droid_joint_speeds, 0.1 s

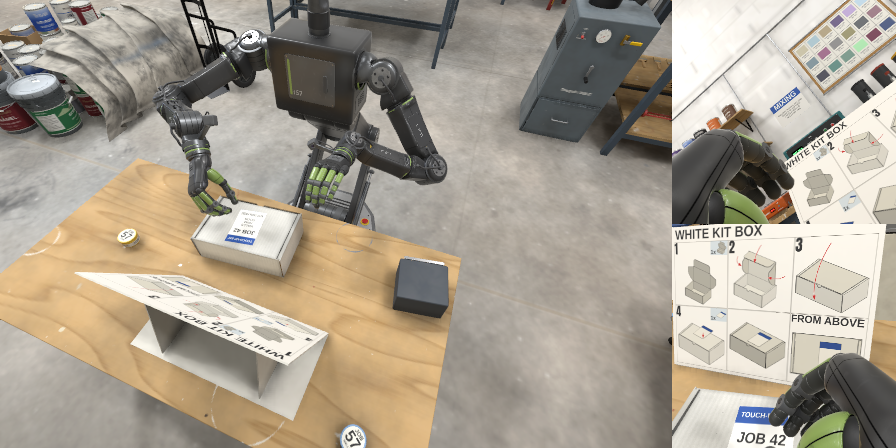R joints 68 37 -61 101 61 -56 74, 560 -25 152, -1 67 -74, 100 1 -1, 16, tips 16 30 124, 21 62 126, 4 61 125, -13 64 121, -28 67 110. L joints 19 42 -34 139 -29 -63 61, 493 185 186, 86 2 -51, -51 0 -86, 40, tips 15 -19 124, 21 -74 125, 4 -74 126, -12 -75 122, -28 -77 109. Torso joints 336. Base. Camera 974 425 767, -58 -22 -78, -37 93 1

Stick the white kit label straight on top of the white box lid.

[-0.08, -0.54, -0.14, -0.28, -0.48, 0.01, 0.26, 0.92, -0.010, 0.012, 0.000, 0.000, -0.017, 0.000, 0.000, -0.017, 0.000, 0.000, -0.014, 0.000, -0.002, -0.020, 0.000, 0.00, 0.00, 0.00, 0.00, 0.00, 0.00, 0.00, 0.58, 0.000, 0.000, 0.000, 0.000, 0.000, 0.000, 0.000, 0.000, 0.000, 0.000, 0.000, 0.000, 0.000, 0.000, 0.000, 0.000, 0.000, 0.000, 0.00]
